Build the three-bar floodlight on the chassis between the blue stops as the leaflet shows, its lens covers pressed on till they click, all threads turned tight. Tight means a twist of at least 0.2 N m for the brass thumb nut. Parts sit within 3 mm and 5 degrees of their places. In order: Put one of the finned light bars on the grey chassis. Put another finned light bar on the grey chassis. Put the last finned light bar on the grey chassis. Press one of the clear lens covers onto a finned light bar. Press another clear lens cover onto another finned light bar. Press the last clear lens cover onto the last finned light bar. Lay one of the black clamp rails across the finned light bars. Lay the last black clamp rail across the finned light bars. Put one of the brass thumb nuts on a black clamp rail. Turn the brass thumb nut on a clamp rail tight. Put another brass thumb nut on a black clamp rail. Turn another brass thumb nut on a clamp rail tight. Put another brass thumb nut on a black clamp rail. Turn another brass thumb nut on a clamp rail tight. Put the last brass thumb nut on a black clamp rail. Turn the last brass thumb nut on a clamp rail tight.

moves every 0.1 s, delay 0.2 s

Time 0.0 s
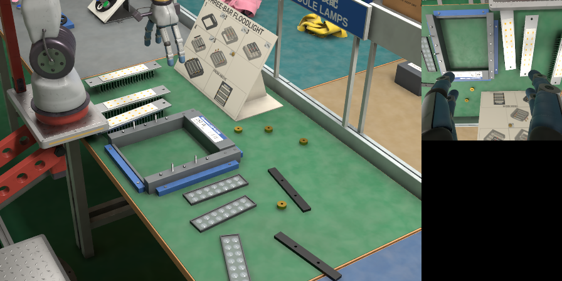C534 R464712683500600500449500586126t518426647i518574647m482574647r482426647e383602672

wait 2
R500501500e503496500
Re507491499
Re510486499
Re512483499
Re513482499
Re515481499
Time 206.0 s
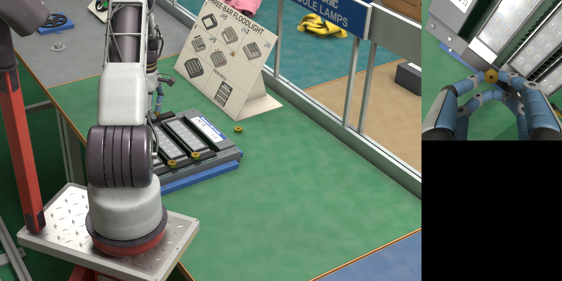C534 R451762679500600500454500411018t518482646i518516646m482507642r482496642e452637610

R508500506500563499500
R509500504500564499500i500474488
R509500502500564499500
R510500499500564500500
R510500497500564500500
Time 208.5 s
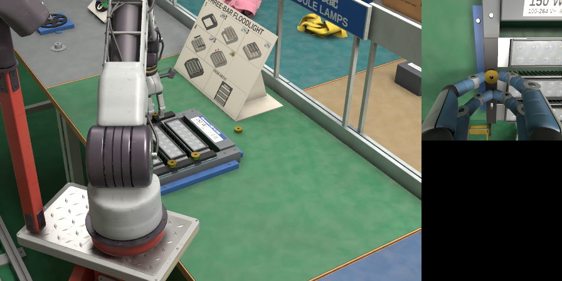C534 R451762676500600500539500408017t518483646i518517646m482507642r482496642e452634608

R500500500500499500500t500499500i500501500m500501500r500499500
R501499497500478500500
R503499494500459500500t500499499i500500499m500501499r500499499
R505498493500446500500r500499500
R507499493500439500500t500496499i500504499m500505500r500495500
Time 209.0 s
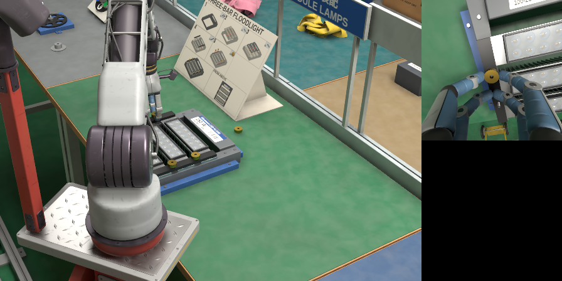C534 R451762675500600500548500413023t518481647i518520647m482509643r482494642e452634608

R508499494500436501500t500494500i500505499m500510502r500488502
R509499497500436501500t501496500i500504500m500511503r500486503
R510499499500436500500m500509503r500488503
R510499501500436500500t500501500m500506502
R510500503500436500500r500496501
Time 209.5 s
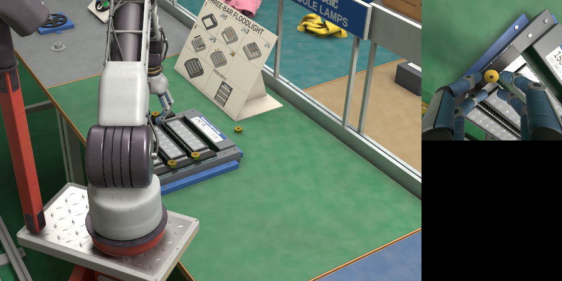C534 R455761673500600500600500501032t518476646i518524646m482520645r482481645e455632607

R509500505500436501500m500502501r500498501
R507500507500436500500
R505500508500436500500
R503500509499435500500
R502500510499436500500
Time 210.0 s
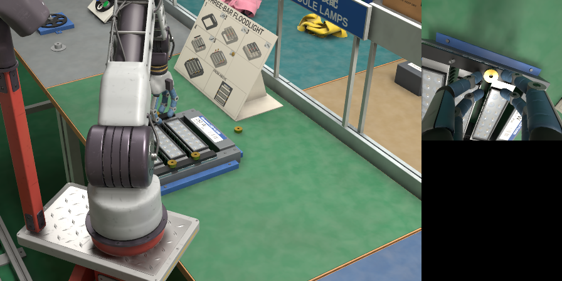C534 R459761676500600500544500590031t518477646i518524646m482523647r482477646e457634608

R500500510500436501500
R497500509500436501500
R495500509500436501500
R493500508500436500500
R492501506500436500500
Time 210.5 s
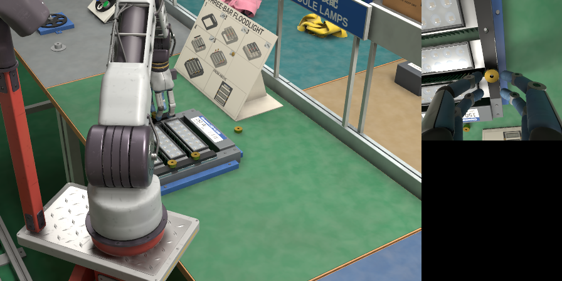C534 R458761680500600500439500579031t518477646i518524646m482523647r482477646e457637610

R491501504500436500500
R490500502500436501500
R490500499500436501500
R491500497500436501500
R491501495500436500500
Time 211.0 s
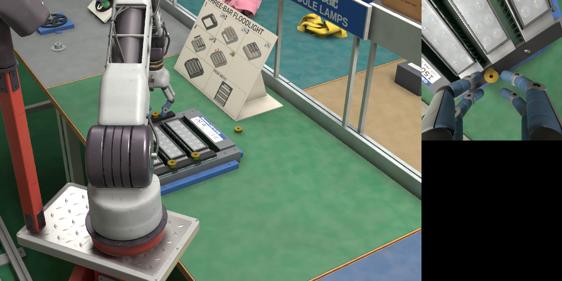C534 R454761682500600500402499481031t518477646i518524646m482523647r482477646e454638611

R492500494500436500500
R494500493500440500500t500502500i500497500m500497500r500503500
R497501493500449501500t500506500i500493500m500495500r500504500
R498501495500464501500t500509500i500495500m500495500r500505500
R499500498500482500500t500504500i500495500m500495500r500505500
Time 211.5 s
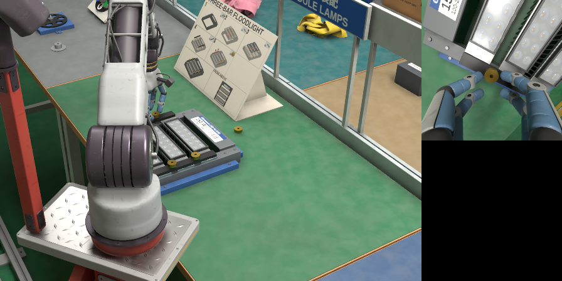C534 R451762679500600500466500406026t518479646i518521646m482521647r482479646e452636609

R500500499t500498500i500500499m500495500r500505500
Ri500499500r500504500
Rt500508498i500491497m500492497r500507497
R500500501500503500500t500515495i500481493m500485493r500515493
R501500503500516500500t500515495i500480492m500485493r500515493
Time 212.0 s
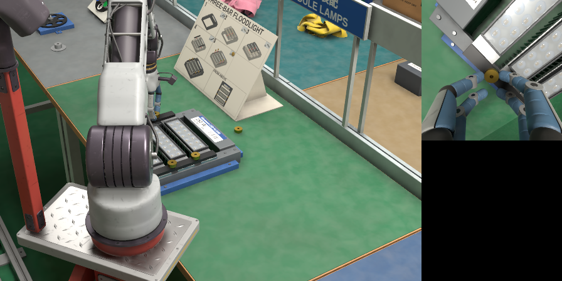C534 R450762678500600500481500402022t518481646i518519647m482514646r482486646e452636609

R502500504500532500500t501510496i500484494m500494497r500506497
R504500506500548500500r500502499
R505500507500558500500t500507497i500489496m500501500r500499501
R507500506500563499500t500510497i500487496m500498500r500502500
R509500505500564499500t500512496i500484494m500496498r500504498
